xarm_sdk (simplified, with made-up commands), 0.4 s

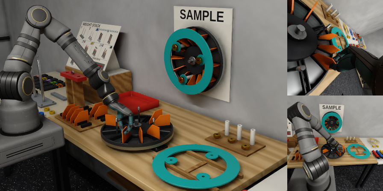R 375 -192 885, -18 -9 -98, 46 -89 0, 1, tips 13 33 105, 18 46 105, 3 47 106. Base. Camera -351 -1185 1430, 61 73 -31, 76 -65 -4
arm.set_servo_cartesian([374.8, -192.0, 884.8, -179.9, 11.6, 27.4])
arm.set_gripper_position(5)
arm.move_thumb(12.7, 33.2, 104.6)
arm.move_index(17.6, 45.7, 105.5)
arm.move_middle(3.5, 46.9, 105.5)
base.move(0.0, 0.0, 0.0)

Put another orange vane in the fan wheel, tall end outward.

arm.set_servo_cartesian([377.0, -188.8, 879.8, -180.1, 13.7, 27.3])
arm.set_gripper_position(0)
arm.move_thumb(13.8, 39.1, 102.3)
arm.move_index(17.0, 41.8, 104.3)
arm.move_middle(3.6, 44.8, 104.5)
base.move(-0.2, 0.0, 0.0)
